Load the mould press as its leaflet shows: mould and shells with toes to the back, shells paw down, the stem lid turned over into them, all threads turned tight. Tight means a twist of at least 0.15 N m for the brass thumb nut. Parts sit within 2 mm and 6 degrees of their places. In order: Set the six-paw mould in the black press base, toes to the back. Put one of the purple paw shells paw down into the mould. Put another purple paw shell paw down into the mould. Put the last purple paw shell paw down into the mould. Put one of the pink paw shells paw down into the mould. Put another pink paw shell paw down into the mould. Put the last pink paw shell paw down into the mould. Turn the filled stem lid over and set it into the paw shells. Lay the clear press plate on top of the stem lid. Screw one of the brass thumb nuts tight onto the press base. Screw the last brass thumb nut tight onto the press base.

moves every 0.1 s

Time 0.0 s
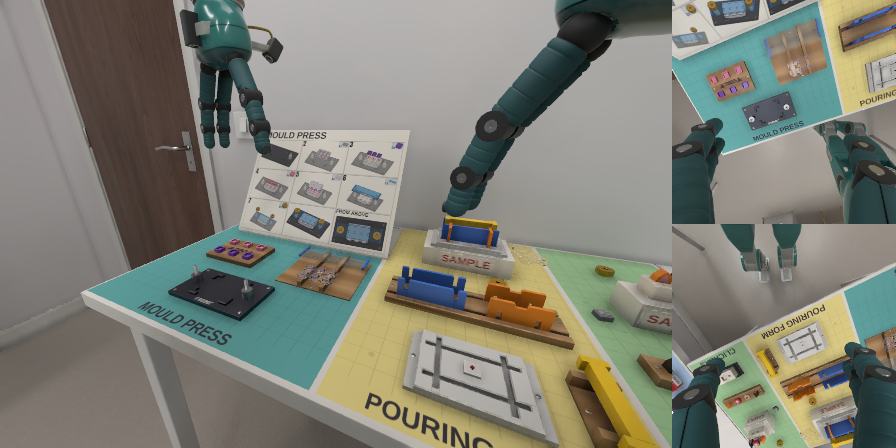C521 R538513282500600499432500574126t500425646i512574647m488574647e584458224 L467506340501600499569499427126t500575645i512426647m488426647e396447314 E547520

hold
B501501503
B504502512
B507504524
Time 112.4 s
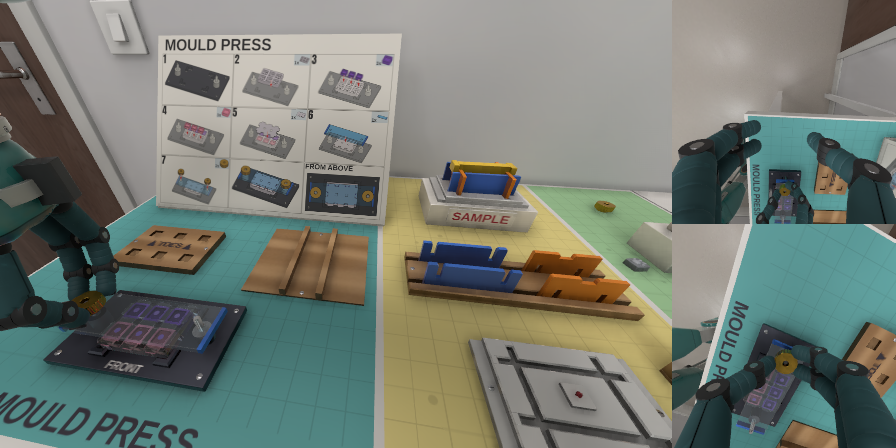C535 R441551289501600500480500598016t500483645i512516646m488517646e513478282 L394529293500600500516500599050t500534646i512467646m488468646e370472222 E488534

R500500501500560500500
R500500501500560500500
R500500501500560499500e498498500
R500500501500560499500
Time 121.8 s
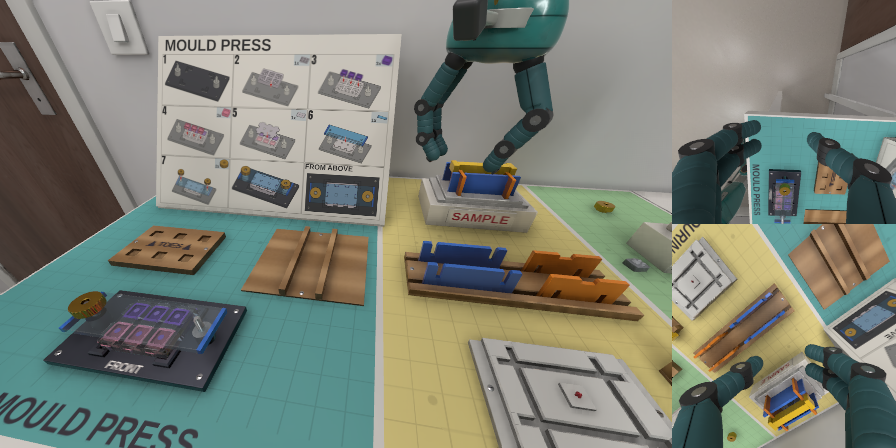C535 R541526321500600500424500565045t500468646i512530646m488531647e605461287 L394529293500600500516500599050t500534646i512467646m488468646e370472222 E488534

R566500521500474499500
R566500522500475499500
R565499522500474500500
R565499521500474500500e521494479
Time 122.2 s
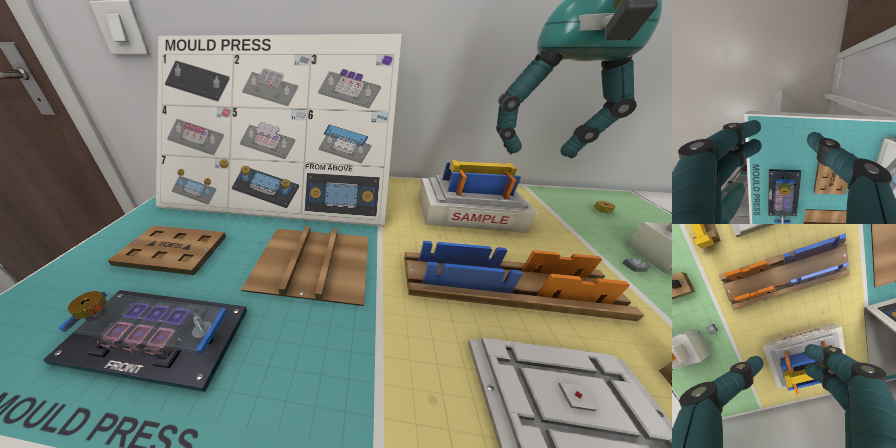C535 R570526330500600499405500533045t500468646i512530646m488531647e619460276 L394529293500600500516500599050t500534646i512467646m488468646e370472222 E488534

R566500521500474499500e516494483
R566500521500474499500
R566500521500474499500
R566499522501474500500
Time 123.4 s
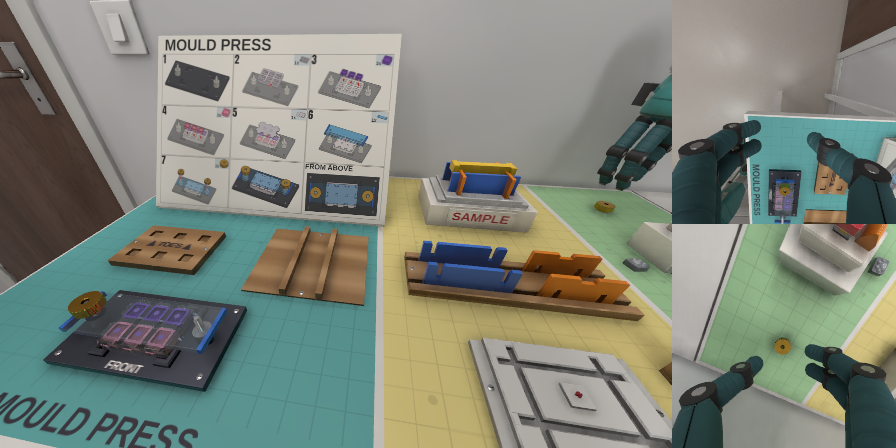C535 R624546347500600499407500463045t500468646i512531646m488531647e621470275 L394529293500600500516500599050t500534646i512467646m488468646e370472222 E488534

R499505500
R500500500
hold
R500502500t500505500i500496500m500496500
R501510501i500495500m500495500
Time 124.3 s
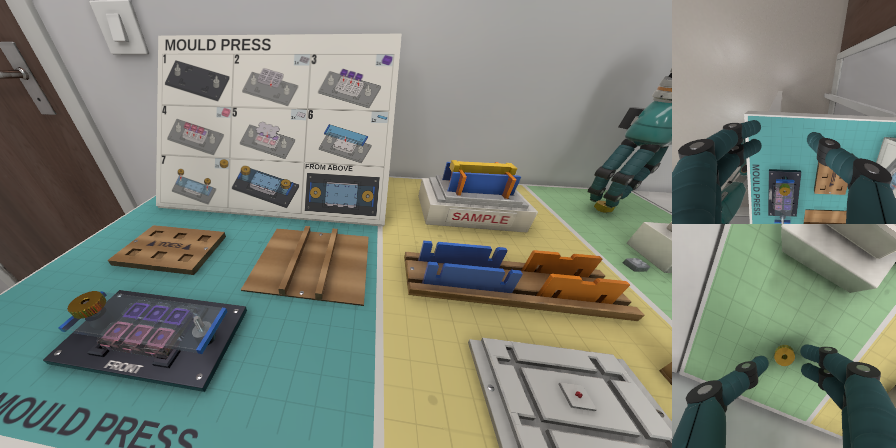C535 R625554347501600499407500463034t500475645i512526646m488526647e619476276 L394529293500600500516500599050t500534646i512467646m488468646e370472222 E488534

R499513501t500504499m500497499
R500508500t500502501i500498501m500498501
Rt500504500i500494500m500491500
Rt500504500i500495500m500496500
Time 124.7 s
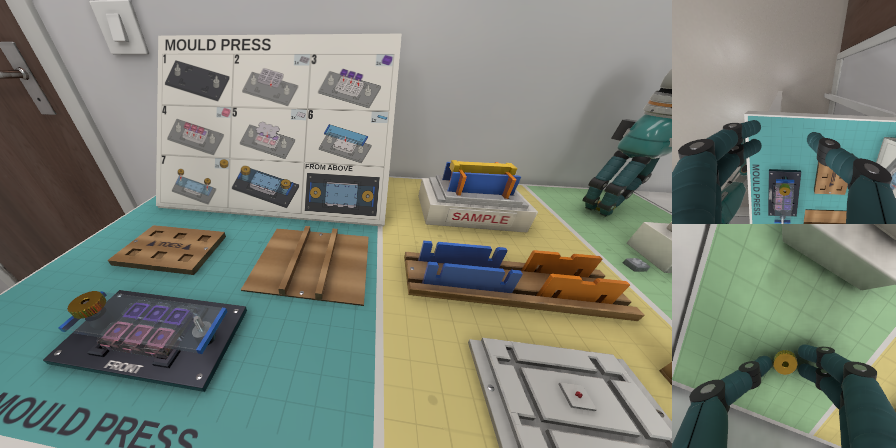C535 R625558348501600499407500463027t500478645i512522647m488522647e618478277 L394529293500600500516500599050t500534646i512467646m488468646e370472222 E488534

Rt500504500i500495500m500495500
Rt500504500i500495500m500496500
Rt500502499i500498499m500498499
Rt500505498i500496498m500495498
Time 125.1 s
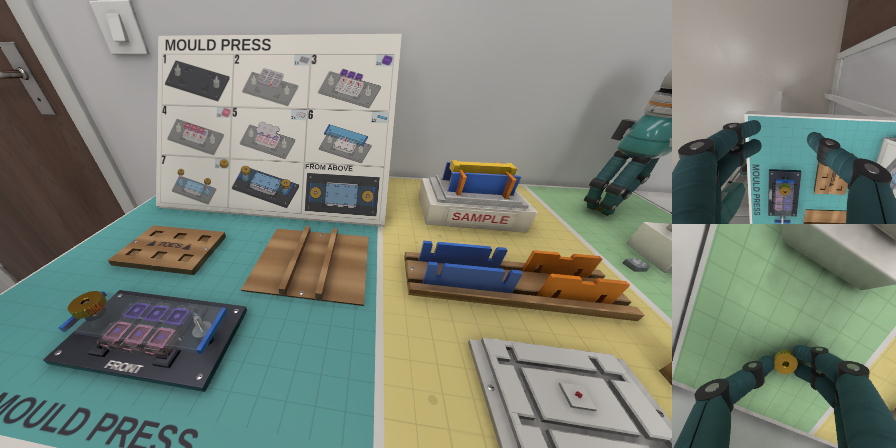C535 R625558348501600499407500463019t500481645i512517647m488518647e618478277 L394529293500600500516500599050t500534646i512467646m488468646e370472222 E488534

R500499500t500508497i500495498m500494498
R500494500m500494498
R500486500t500509497i500494499m500493498
R500473500m500492498
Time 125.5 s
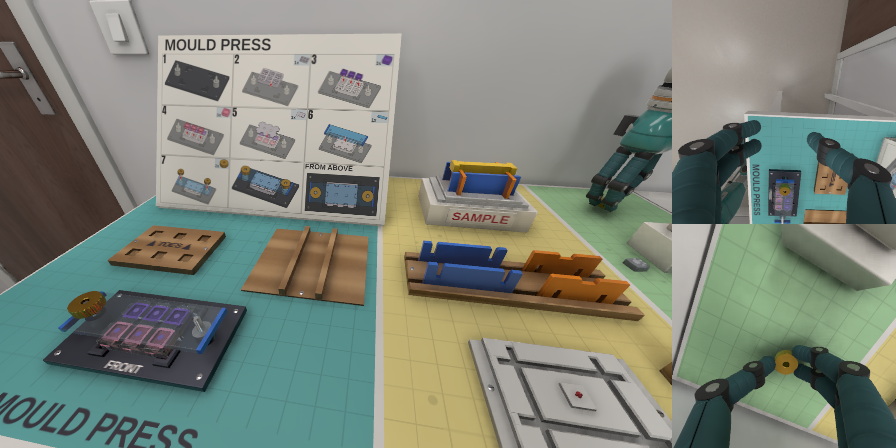C535 R624555348501600500407500463017t500483645i512517646m488517646e619476276 L394529293500600500516500599050t500534646i512467646m488468646e370472222 E488534

R500460500i500494498
R498449500e506472494
R494445497500498500500
R479452491500490500500
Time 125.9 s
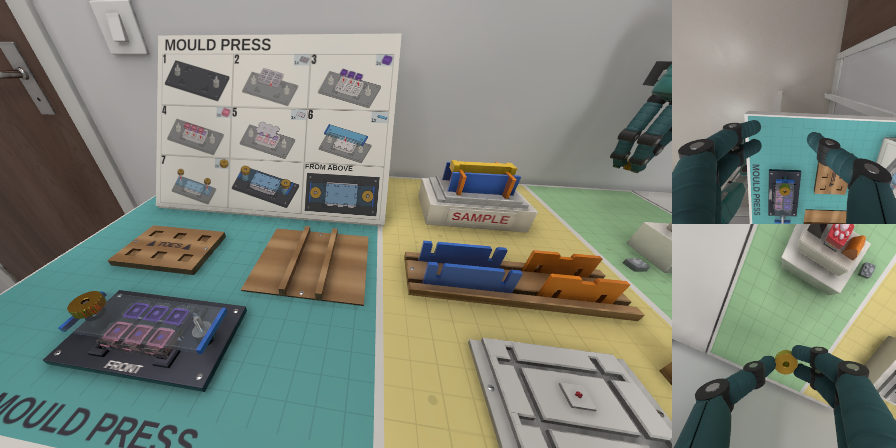C535 R623535347501600500408501462017t500483645i512517646m488517647e622465273 L394529293500600500516500599050t500534646i512467646m488468646e370472222 E488534

R462465484499481500500t500510497i500493498m500491497
R448481479499475500500t500511496i500492498m500490497
R441493476500472500500i500492497m500490496
R438499475500471500500e501494498
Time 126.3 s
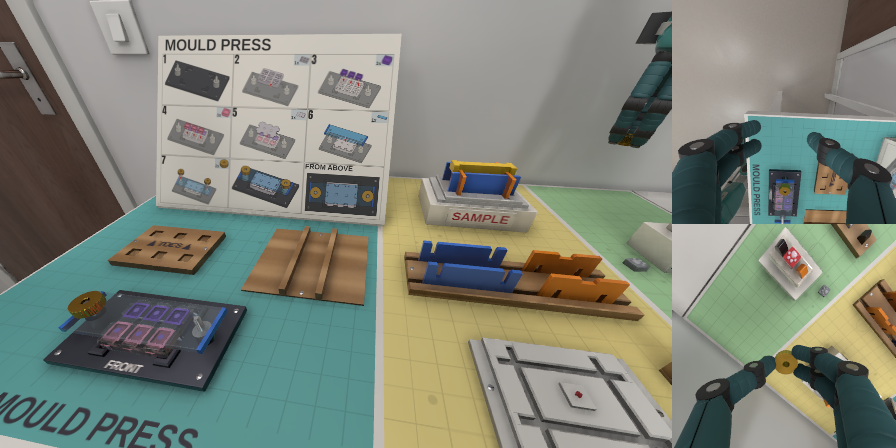C535 R603525339501600500426501433016t500483645i512516646m488517647e626460269 L394529293500600500516500599050t500534646i512467646m488468646e370472222 E488534

R439500475499471501500e497496503
R438501475499470501500e493500508
R438501475499471501500e490502512
R438500475499471500500
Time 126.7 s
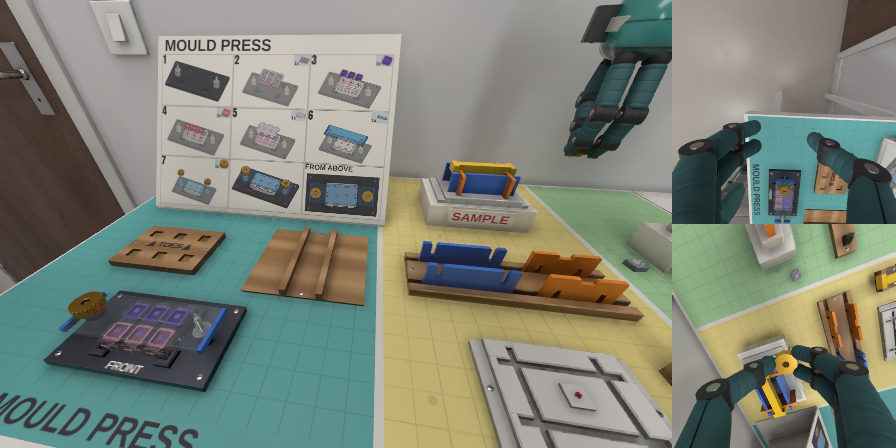C535 R576526328501600500461500408016t500483645i512516646m488517646e623459271 L394529293500600500516500599050t500534646i512467646m488468646e370472222 E488534

R438501475499471500500
R438499476500471501500
R439501475500471501500
R439501475499471500500e468506526
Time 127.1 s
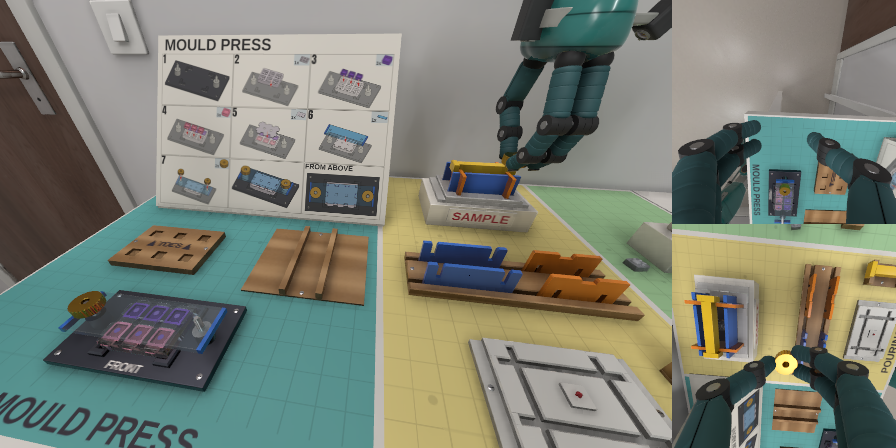C535 R549526318501600500504500400016t500483645i512516646m488517646e614462281 L394529293500600500516500599050t500534646i512467646m488468646e370472222 E488534

R439500475499471500500e462505527
R438500475500471500500e457506526
R438500475500471501500e453507525
R439500475500471501500e449505522
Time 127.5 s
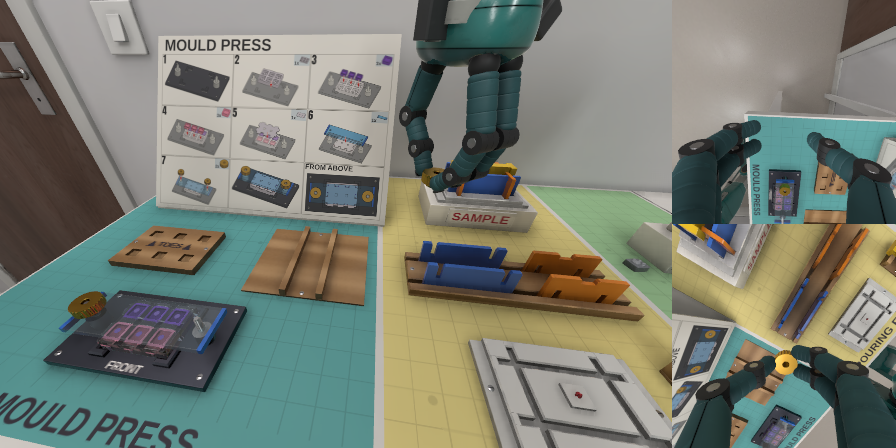C535 R523526307501600500547500411016t500483645i512516646m488517646e595464292 L394529293500600500516500599050t500534646i512467646m488468646e370472222 E488534

R439501475499471500500
R438499475500471500500
R438500475500471501500
R439500475500471501500
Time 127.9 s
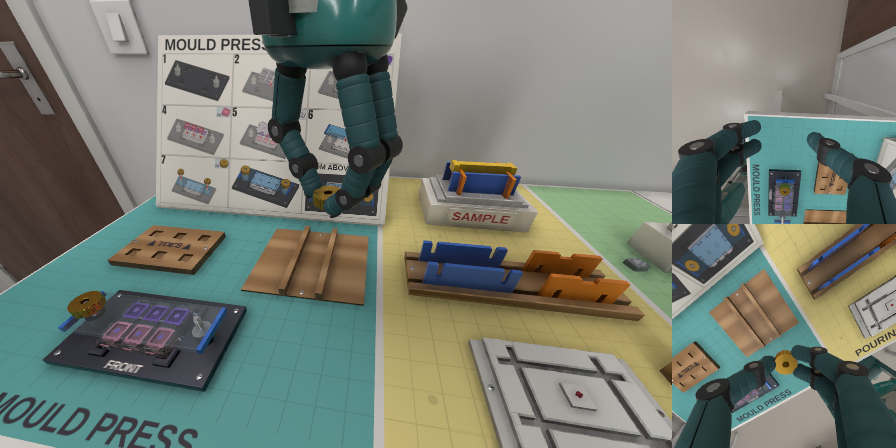C535 R496526296501600500580499440016t500483645i512516646m488517646e570467299 L394529293500600500516500599050t500534646i512467646m488468646e370472222 E488534

R441502475500472501500
R446509477500473501500
R454518481500476500500
R470530488500485500500
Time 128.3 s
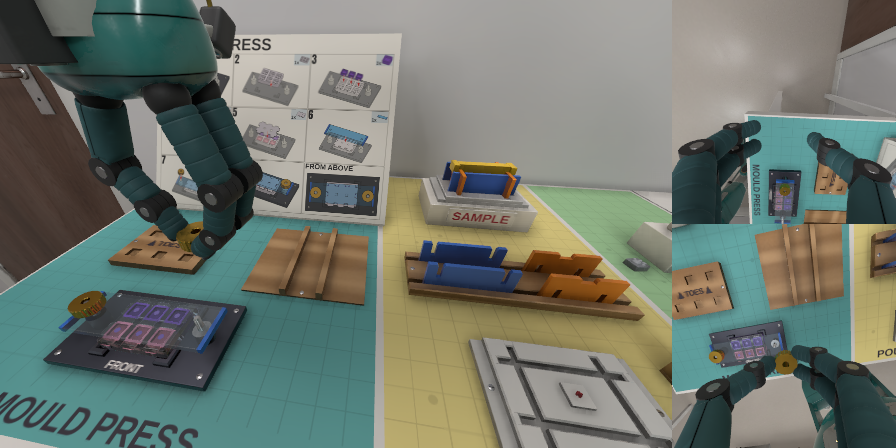C535 R472530286501600500597499476016t500483645i512516646m488517646e546470298 L394529293500600500516500599050t500534646i512467646m488468646e370472222 E488534

R486537494e486518495
R496534498e496516498
R500525500
R501514500
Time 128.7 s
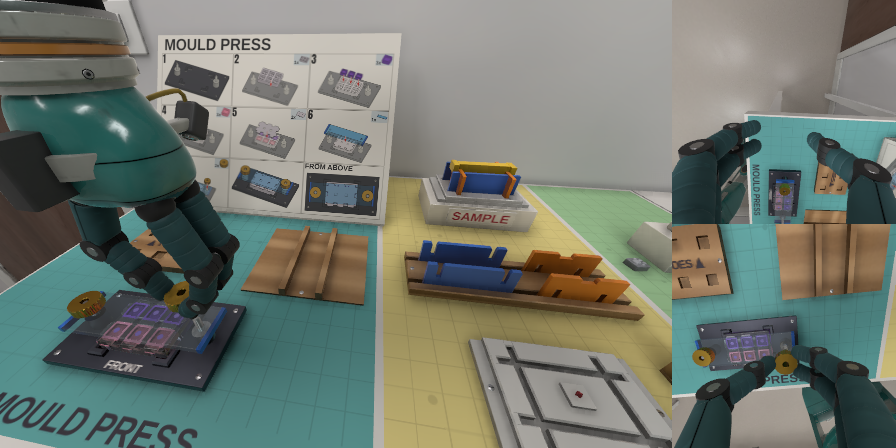C535 R469544285501600499598499480016t500483645i512516646m488517646e541477296 L394529293500600500516500599050t500534646i512467646m488468646e370472222 E488534

R500504501
R500500500
hold
hold
hold
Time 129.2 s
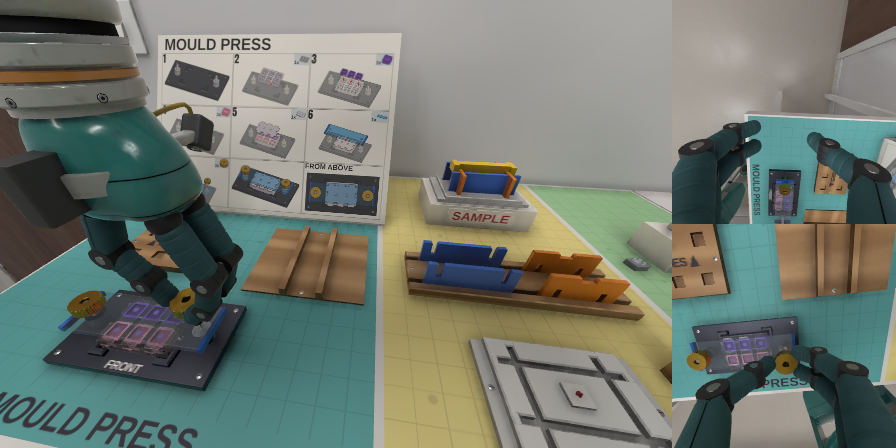C535 R469545285501600500598499480016t500483645i512516646m488517646e542477296 L394528293500600500516500599050t500534646i512467646m488468646e370472222 E488534

R500504501500489500500
R500509501500479500500
R500510500500484500500
R500507500
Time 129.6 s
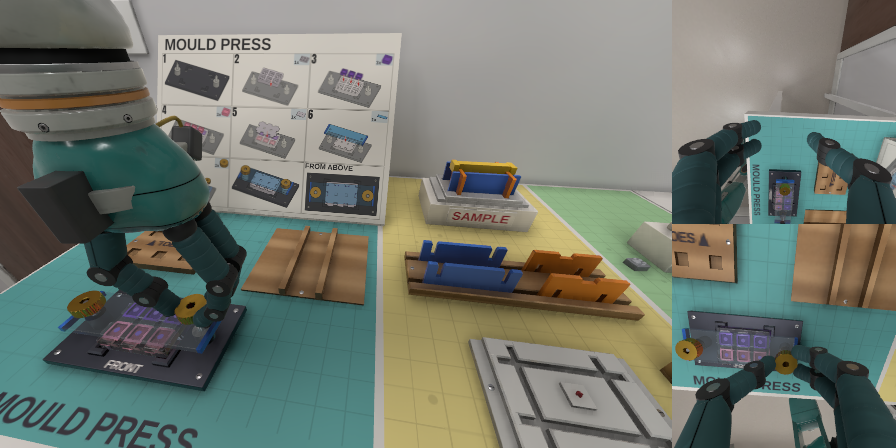C535 R469548285501600500600499500016t500483645i512516646m488517646e541479296 L394528293500600500516500599050t500534646i512467646m488468646e370472222 E488534

R500506500
R500506500500504500500
R500504501500525500500
R501501501500547500500
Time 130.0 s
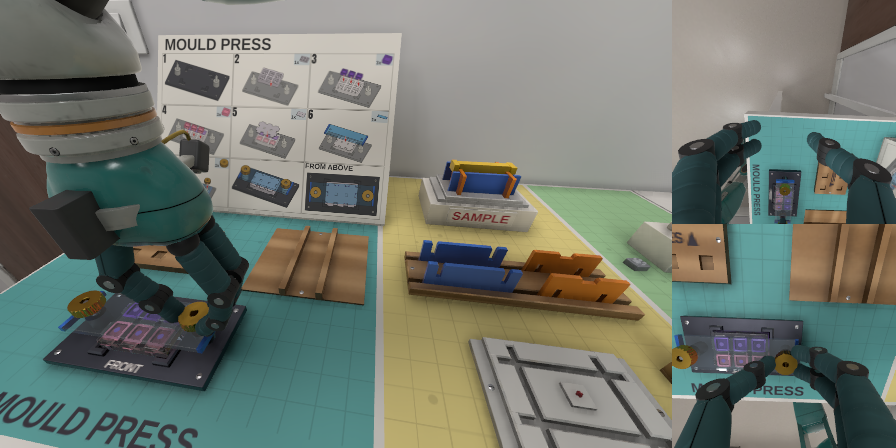C535 R469550285501600500599499485016t500483645i512516646m488517646e541480296 L394528293500600500516500599050t500534646i512467646m488468646e370472222 E488534

R502500501500557500500t500512495i500494498
R502500501500559500500
R501500501500560500500e502505499
R501500501500561500500
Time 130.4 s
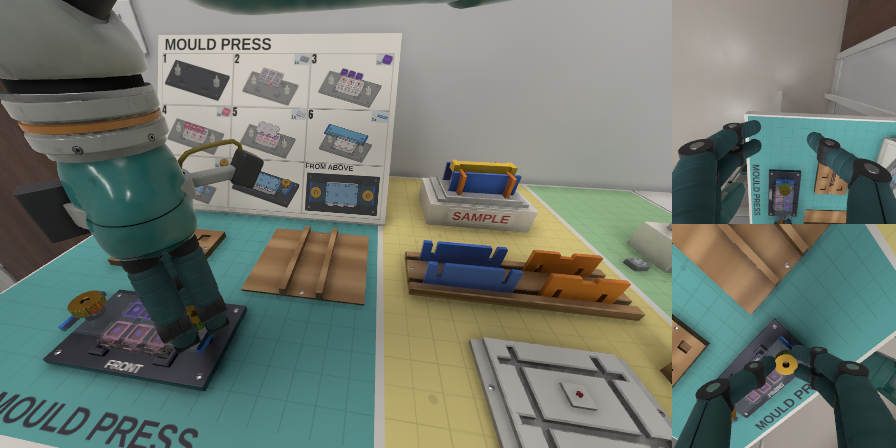C535 R469550285500600500553499415016t500483645i512516646m488517646e543484295 L394528293500600500516500599050t500534646i512467646m488468646e370472222 E488534

R502500500500561500500
R502500500500560500500
R501500500500559500500
R501500500500560500500
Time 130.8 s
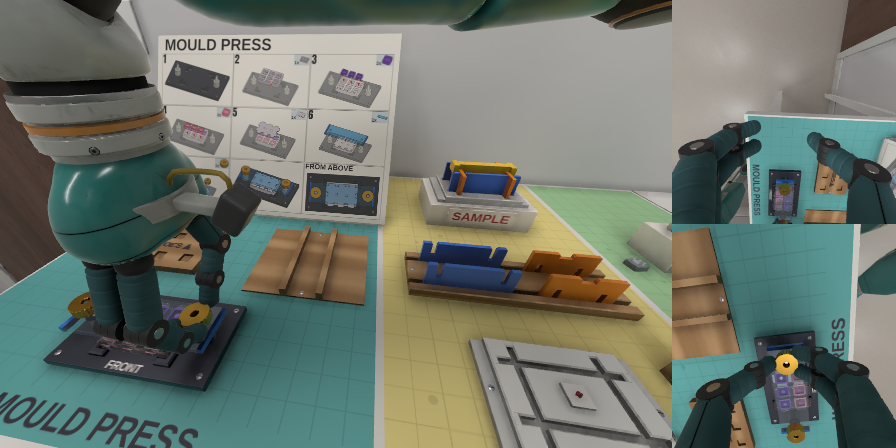C535 R470550285500600500467500405016t500484645i512517646m488518646e543487295 L394529293500600500516500599050t500534646i512467646m488468646e370472222 E488534

R501500499500561500500e500508498
R501500499500560500500
R500500499500560500500
R500500500499560500500
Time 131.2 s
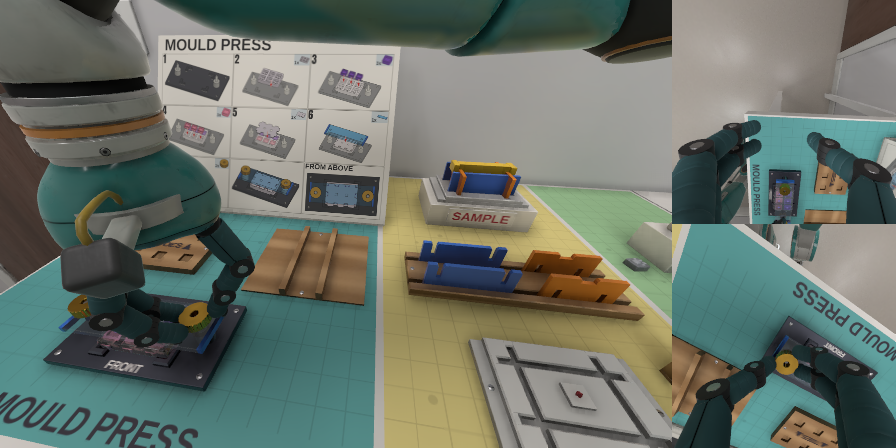C535 R470550285500600500406500466016t500484645i512517646m488518646e544492293 L394529293500600500516500599050t500534646i512467646m488468646e370472222 E488534

R500500500499560500500
R499500500500560500500
R499501500500560500500e498510496
R499500501500560500500
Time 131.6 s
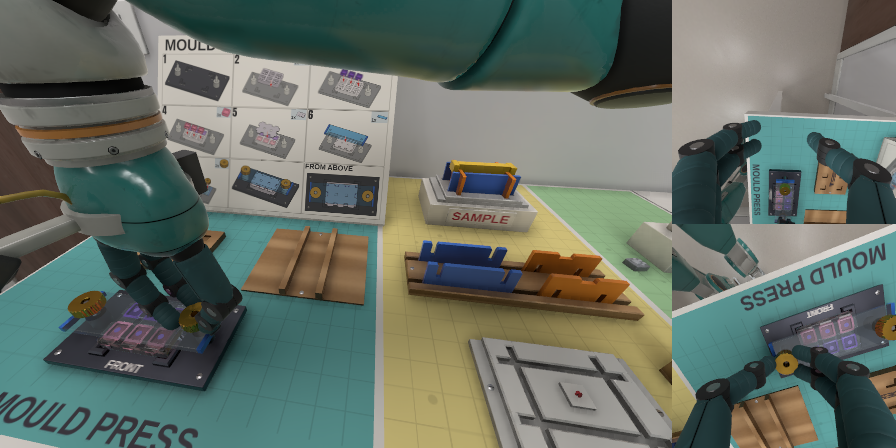C535 R469550284500600499415501552016t500483645i512517646m488517646e543497292 L394529293500600500516500599050t500534646i512467646m488468646e370472222 E488534

R499500501500560500500
R499500501500561500500
R499500502500561500500
R499500502500560500500
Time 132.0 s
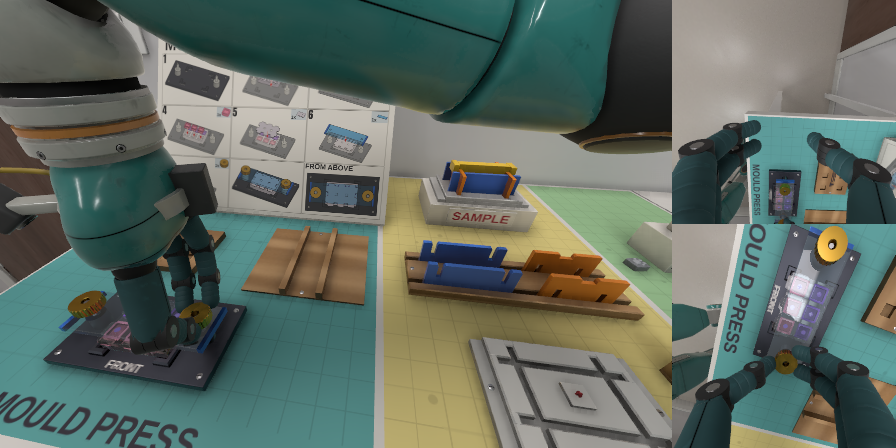C535 R469550284500600499487501599016t500483645i512516646m488517646e542504288 L394529293500600500516500599050t500534646i512467646m488468646e370472222 E488534

R500500502500560499500
R500501503500560499500
R500501503500560500500e496514490
R501500503501556500500
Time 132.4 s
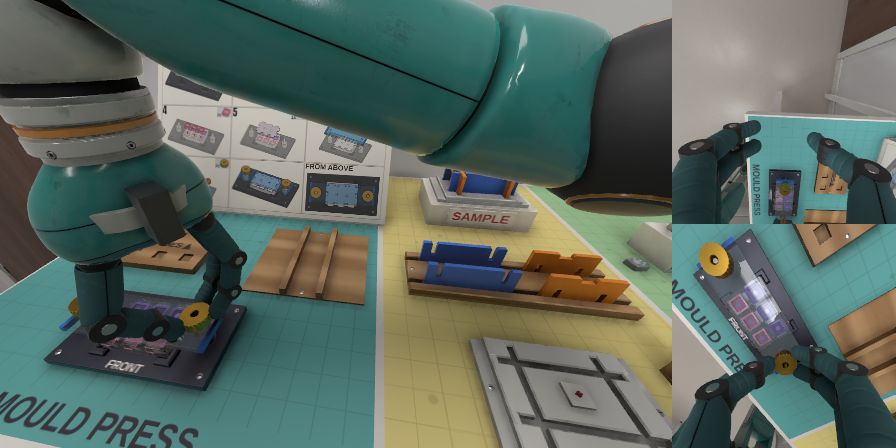C535 R469550284500600499569500572016t500483645i512516646m488516646e541511284 L394528293500600500516500599050t500534646i512467646m488468646e370472222 E488534

R501500502501535500500
R501500502500513500500
hold
hold
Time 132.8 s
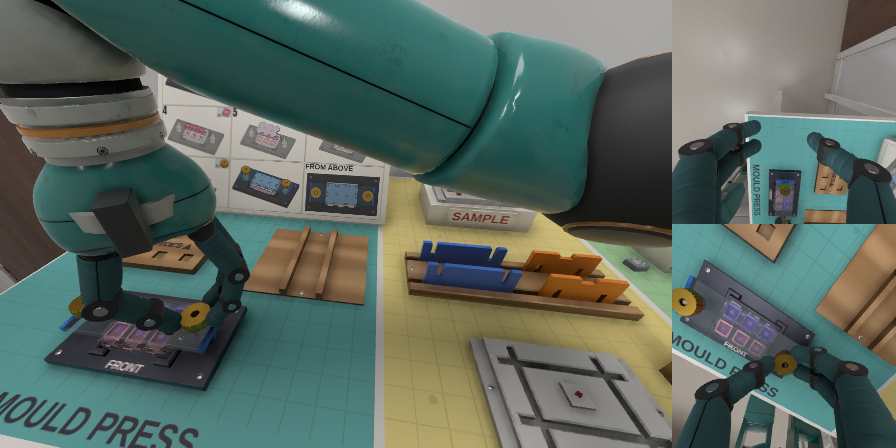C535 R469550285500600499588500547016t500482645i512515646m488516646e540513282 L394529293500600500516500599050t500534646i512467646m488468646e370472222 E488534

Rt500506498i500497500m500495499e501496503
R501500501501496500500t500501500i500500501m500500501e503490508
R501501500501476500500t500499500i500502500m500502500e507474518
R501501500500454500500t500498500i500503500m500503500e508462524
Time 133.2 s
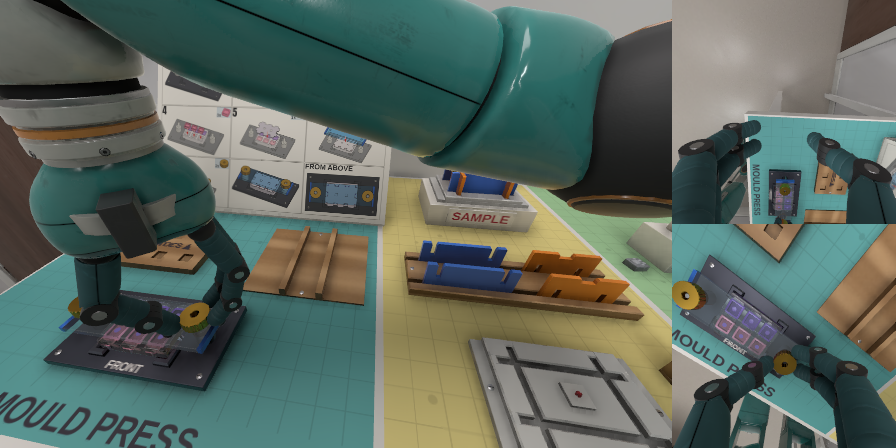C535 R469550285500600500581500559019t500481645i512516647m488517647e541508286 L394529293500600500516500599050t500534646i512467646m488468646e370472222 E488534

R501500500499443500500i500503499e506466519
R502501499499441500500
R501500499500441500500t500500499
R501500499500441500500
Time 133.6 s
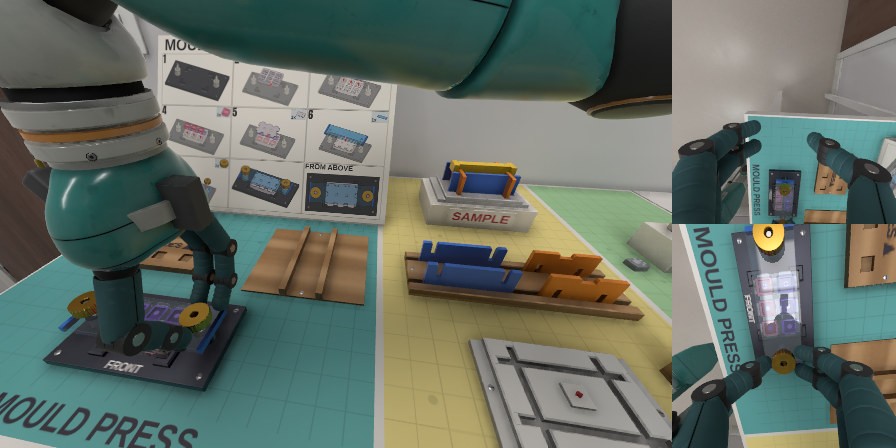C535 R469551285500600500509500600024t500479645i512519646m488520646e543497291 L394529293500600500516500599050t500534646i512467646m488468646e370472222 E488534

R501499500500442500500
R501500500500442500500e501485506
R501500500500442500500i500501501m500501500
R500500500500443500500t500499501i500502501
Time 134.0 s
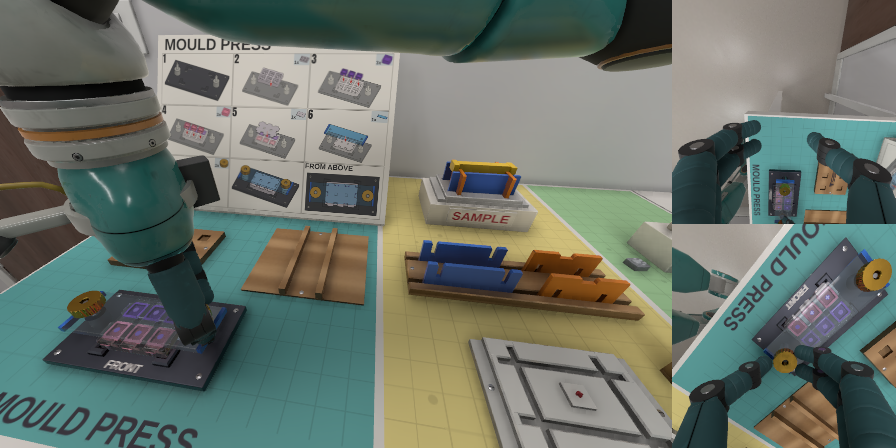C535 R470550285501600500430500572024t500479645i512520646m488520646e543491294 L394529293500600500516500599050t500534646i512467646m488468646e370472222 E488534

R500500501500442500500m500501500
R500500501500442500500m500501500
R500500501500443500500
R500499501500443500500
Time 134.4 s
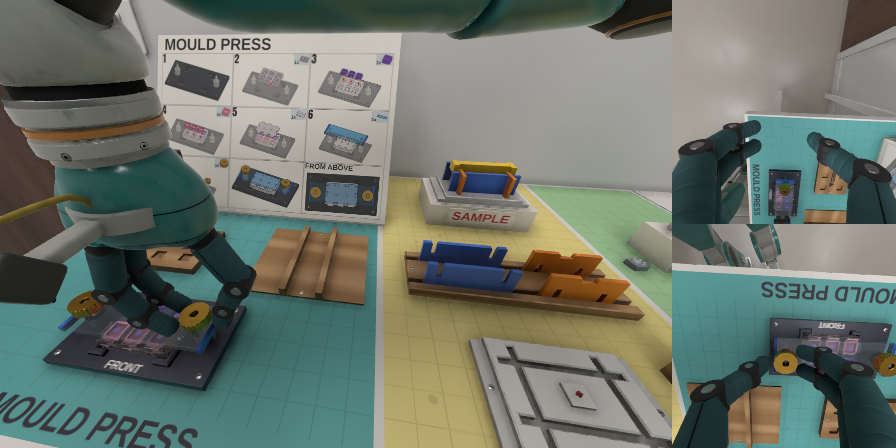C535 R470551285500600500400500495026t500478646i512521647m488521646e543488295 L394528293500600500516500599050t500534646i512467646m488468646e370472222 E488534

R500500501500442500500
R499500501500442500500
R499500500500442500500
R499500500500442500500
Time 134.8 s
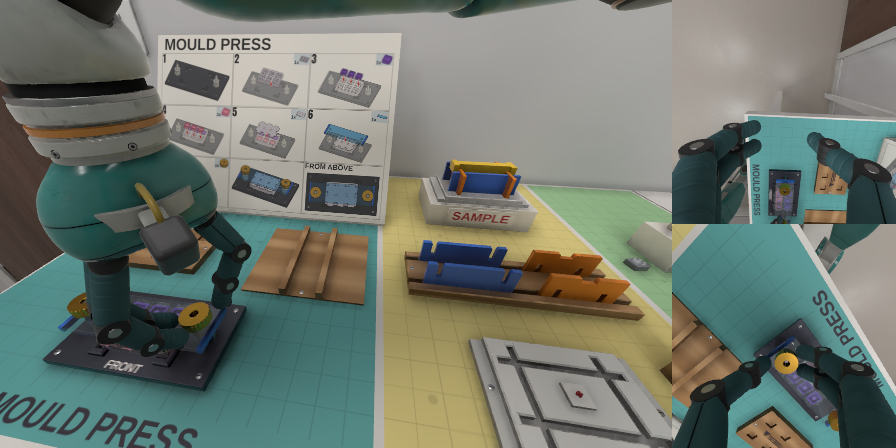C535 R469550285500600500439500421026t500478646i512521647m488521646e543484295 L394528293500600500516500599050t500534646i512467646m488468646e370472222 E488534

R500500500500442500500
R499500500500442500500
R499500500500442500500
R499500500500442500500
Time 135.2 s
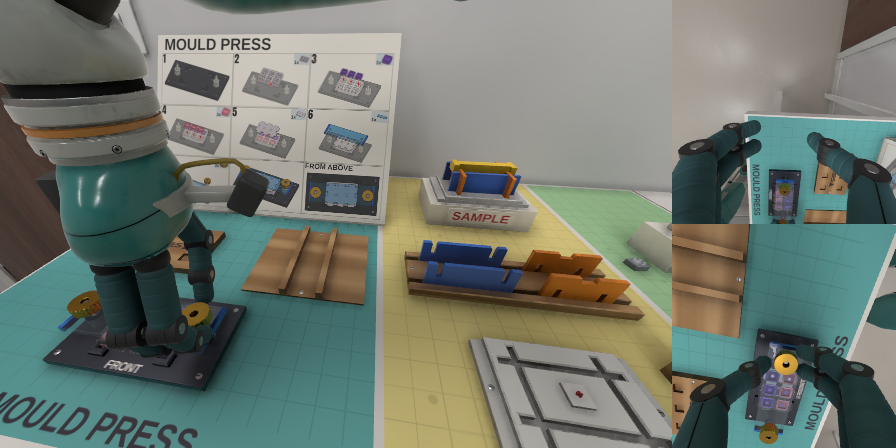C535 R469550285501600499521499402026t500478646i512521647m488521646e542482296 L394528293500600500516500599050t500534646i512467646m488468646e370472222 E488534

R500500500500443500500
R500500499500443500500t500505500i500496500m500496500
R499500499500442500500i500495500m500495500
R499500499500446501500t500505500i500495500e498492500
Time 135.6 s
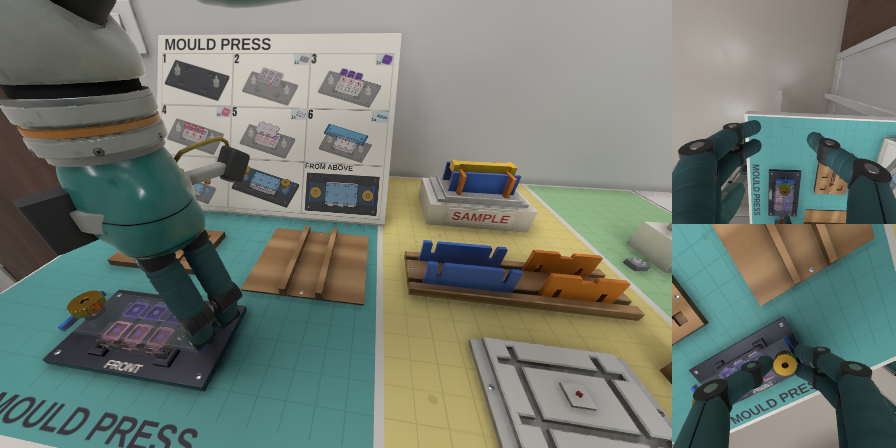C535 R469550285501600499587499452021t500481646i512518647m488519647e541480296 L394528293500600500516500599050t500534646i512467646m488468646e370472222 E488534

R500500499500466501500t500502499i500499500m500499500
R500499500500491500500t500506497i500496498m500497498
R500500500500522500500t500511495i500493497m500493497
R500500501500547500500t500513495i500492497m500492497
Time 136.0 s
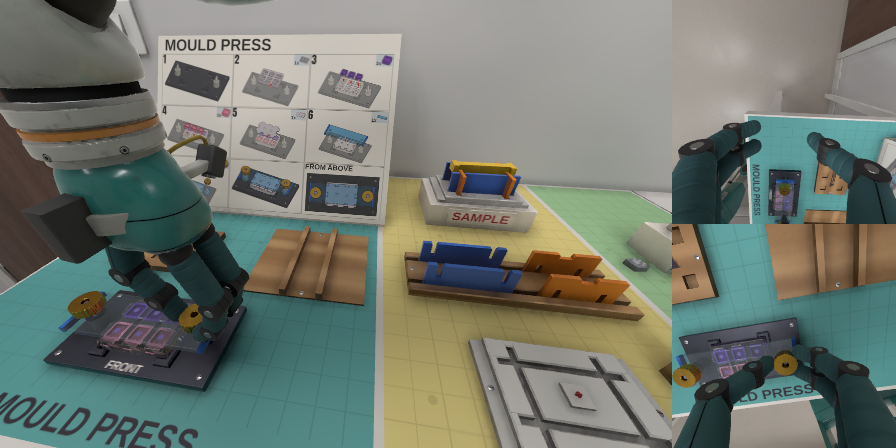C535 R469551285501600500594499466018t500482645i512517646m488517646e541479296 L394529293500600500516500599050t500534646i512467646m488468646e370472222 E488534

R501499501500558500500i500492497m500491497
R501499500500560500500
R501499500500560500500
R501499500500560500500e501504500
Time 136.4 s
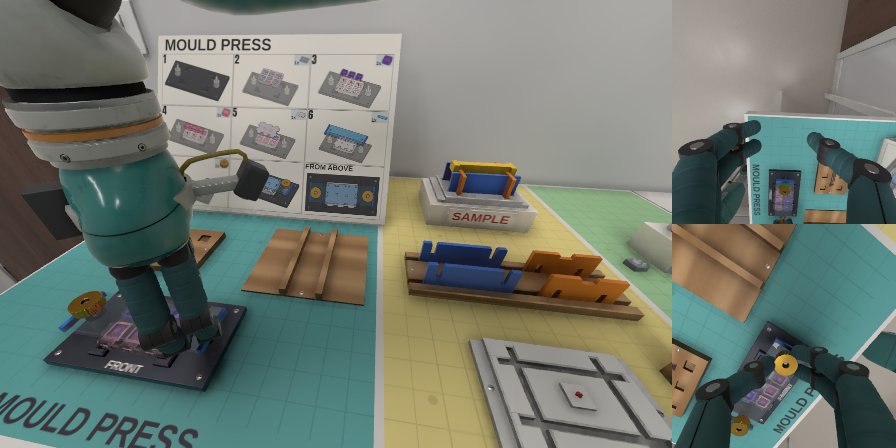C535 R469551285500600500534500406017t500483645i512516646m488517646e542482295 L394529293500600500516500599050t500534646i512467646m488468646e370472222 E488534

R501499500500560500500
R501499500500560500500
R500499500500561500500
R500499500500560500500
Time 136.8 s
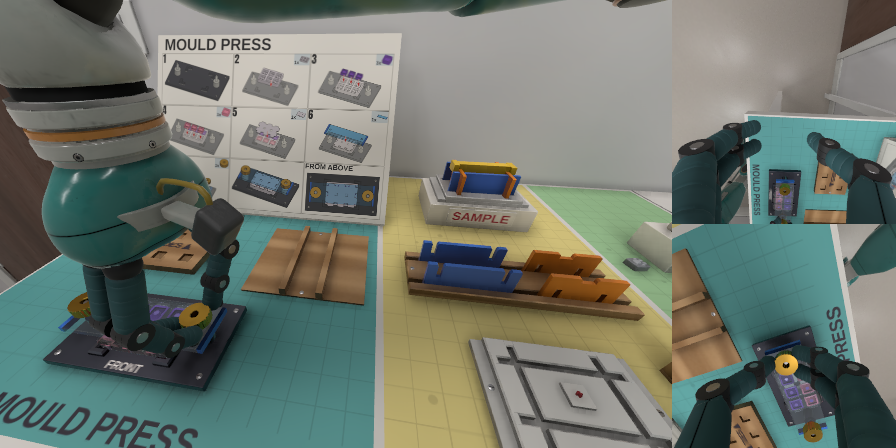C535 R470551285500600500448500414016t500483645i512516646m488517646e543485295 L394528293500600500516500599050t500534646i512467646m488468646e370472222 E488534

R500499500500560500500
R500499500500560500500e501506499
R500499500500560500500
R500499500500561500500
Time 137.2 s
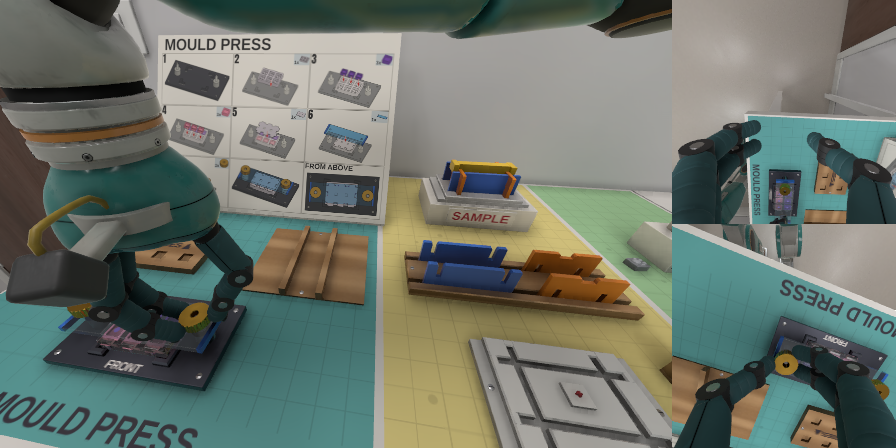C535 R470551285501600500401501486017t500483645i512517646m488517646e543489294 L394528293500600500516500599050t500534646i512467646m488468646e370472222 E488534

R500499501500560500500
R500499501500560500500
R500499501500560500500
R500500501500560500500e500509496
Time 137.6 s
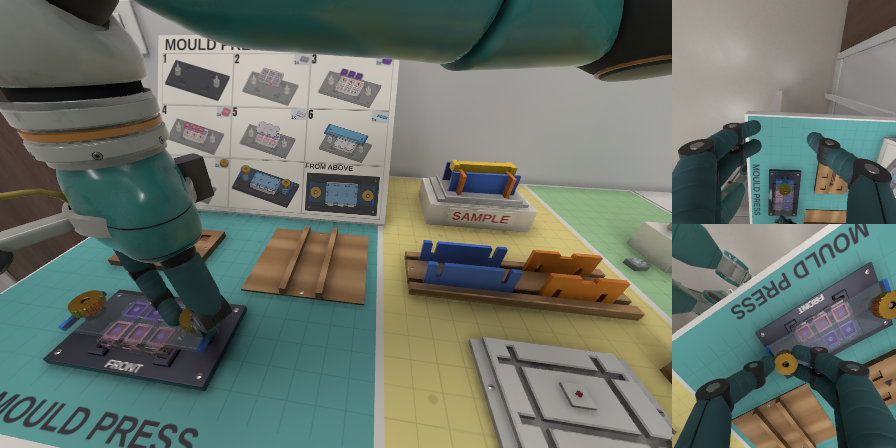C535 R469551284501600499427501569017t500483645i512517646m488517646e543494293 L394528293500600500516500599050t500534646i512467646m488468646e370472222 E488534

R500500501500560500500
R500499501500561500500
R500500502500561500500
R500500502500560500500
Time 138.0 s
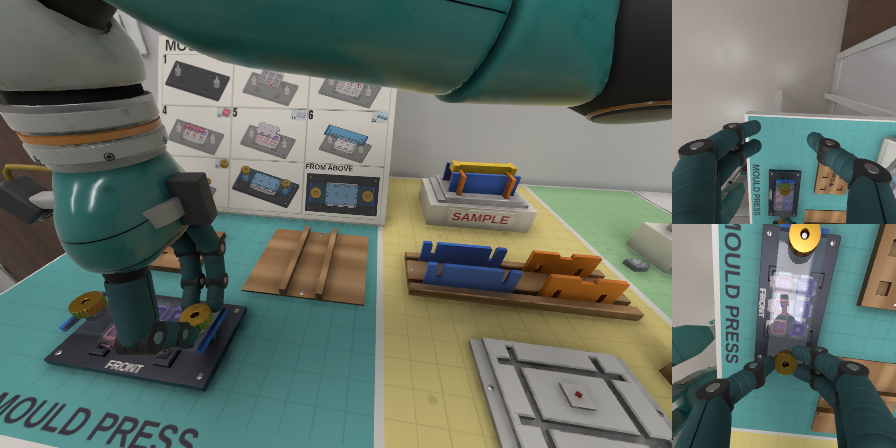C535 R469551284500600499508501600017t500483645i512516646m488516646e543500290 L394529293500600500516500599050t500534646i512467646m488468646e370472222 E488534

R501499502500560499500e498513494
R501499502500560499500
R501500502500560500500
R501500502501556500500
